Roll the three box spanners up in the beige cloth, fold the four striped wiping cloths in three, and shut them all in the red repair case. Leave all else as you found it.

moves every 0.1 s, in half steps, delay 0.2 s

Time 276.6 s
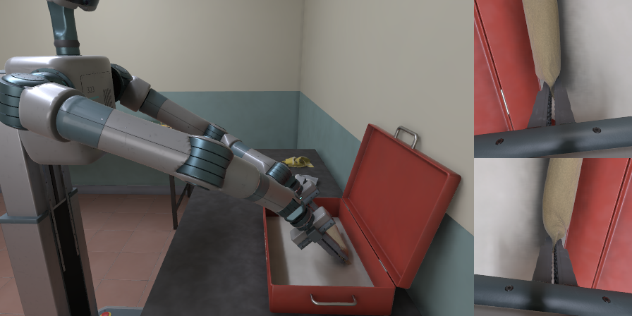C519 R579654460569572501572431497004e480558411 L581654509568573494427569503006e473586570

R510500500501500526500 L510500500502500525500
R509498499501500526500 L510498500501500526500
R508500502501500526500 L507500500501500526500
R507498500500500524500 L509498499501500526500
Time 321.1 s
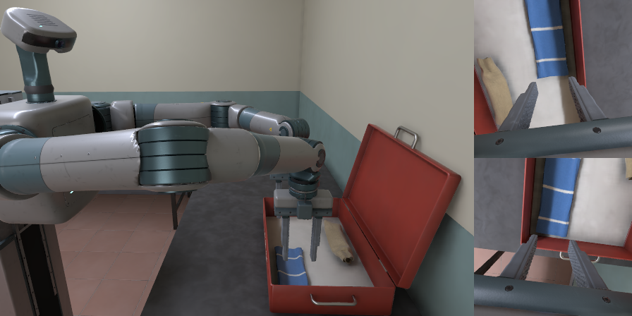C519 R536624420500600501600500495056e475538362 L538624473500600499400500505056e485557540

R500498500
R500498500
hold
hold
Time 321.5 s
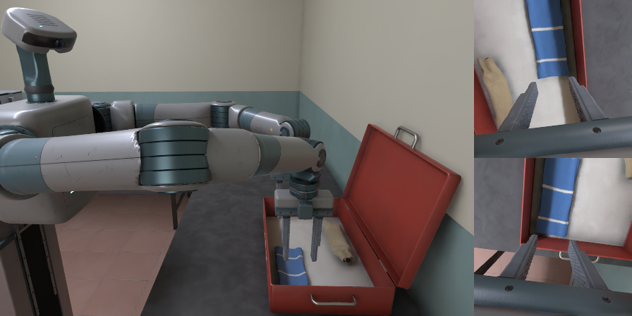C519 R536625420500600501600500495056e475538362 L539625472500600499400500505056e485557540

R458486506 L460486505
R421474512 L421472512
R390462516 L391462518
R383460519 L383460519
R390470516 L390472516
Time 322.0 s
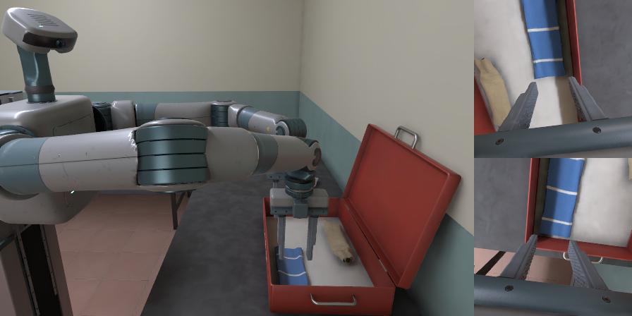C519 R529623421500600501600500495056e472534357 L532623473500600499400500505056e483555547

R402484513 L401484514e484490545
R412492509 L411492512
R414494508e485484478 L413494511
R414494508e486482483 L413494511
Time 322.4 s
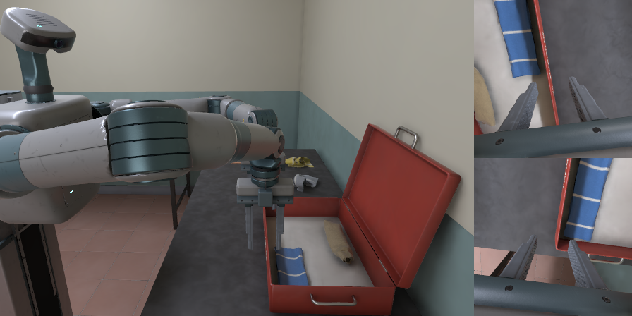C519 R510618424501600501600499495056e468529351 L512618476501600499400501505056e480553556

R416492508e488484486 L416494508
R441496506e493490493 L441494506
R469496504e498498497 L468496502
hold
